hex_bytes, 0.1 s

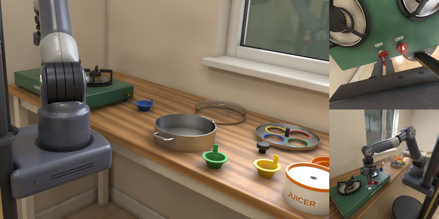R -462 358 1541, 0 100 0, 74 0 -67, 11. Base. Camera 1350, 2 33 94, 100 -5 0

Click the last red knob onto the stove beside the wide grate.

7F17E482B800800800FFF800800800
